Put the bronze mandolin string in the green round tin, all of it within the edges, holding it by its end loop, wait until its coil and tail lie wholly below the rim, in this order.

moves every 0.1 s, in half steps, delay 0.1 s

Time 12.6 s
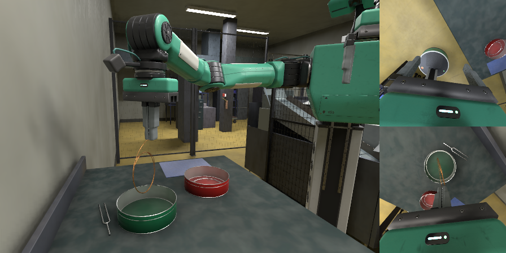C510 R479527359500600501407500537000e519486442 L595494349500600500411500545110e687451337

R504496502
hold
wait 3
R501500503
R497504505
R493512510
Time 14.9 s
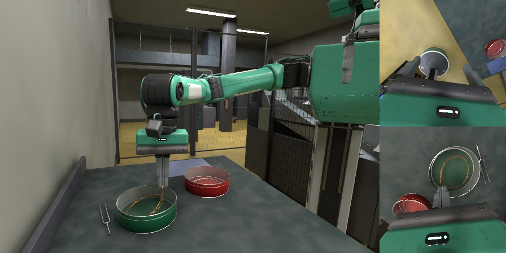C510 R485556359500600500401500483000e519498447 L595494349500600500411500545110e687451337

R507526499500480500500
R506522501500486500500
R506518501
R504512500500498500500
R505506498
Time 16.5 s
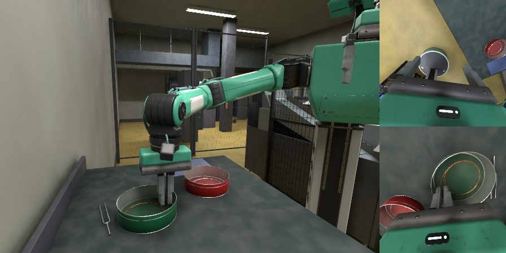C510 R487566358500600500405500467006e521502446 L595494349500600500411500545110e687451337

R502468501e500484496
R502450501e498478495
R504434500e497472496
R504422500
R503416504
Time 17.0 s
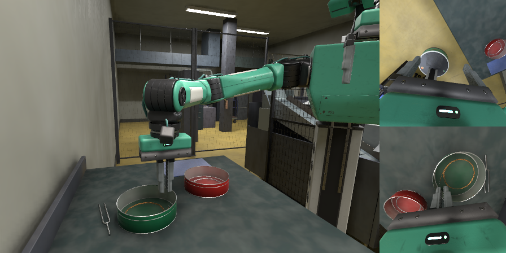C510 R487556358500600500406500467006e519497447 L595494349500600500411500545110e687451337

R503414504
R504426502
R504450500
R504472500
hold
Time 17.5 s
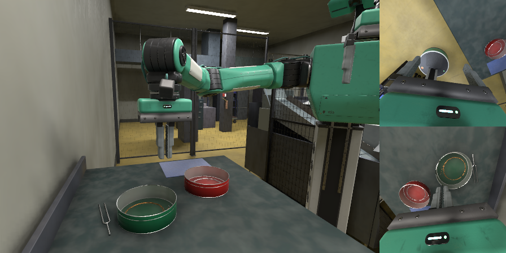C510 R487537358500600500406500467006e518490447 L595494349500600500411500545110e687451337

hold
hold
hold
R504496502
hold
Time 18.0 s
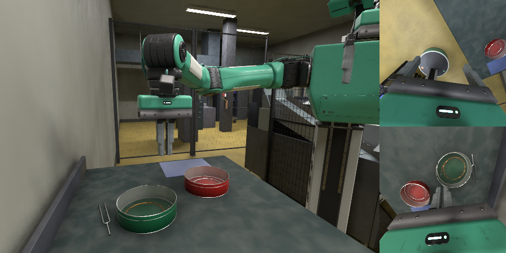C510 R487536358500600500406500467006e518490447 L595494349500600500411500545110e687451337

hold
hold
hold
hold
hold
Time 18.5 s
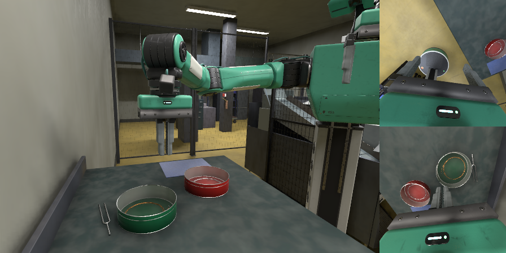C510 R487536358500600500406500467006e518490447 L595494349500600500411500545110e687451337

hold
hold
hold
hold
hold
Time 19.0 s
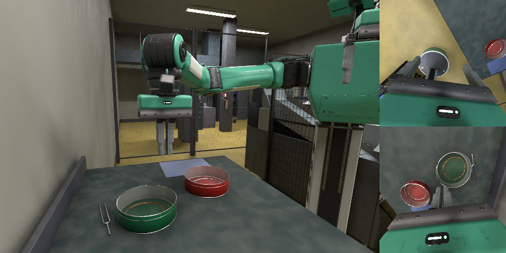C510 R487536358500600500406500467006e518490447 L595494349500600500411500545110e687451337

hold
hold
hold
hold
hold
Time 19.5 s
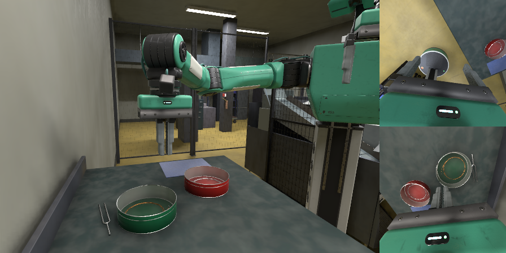C510 R487536358500600500406500467006e518490447 L595494349500600500411500545110e687451337

hold
hold
hold
hold
hold
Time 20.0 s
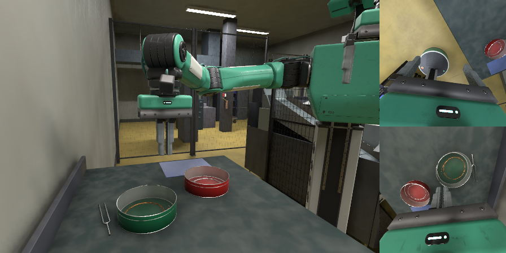C510 R487536358500600500406500467006e518490447 L595494349500600500411500545110e687451337

done
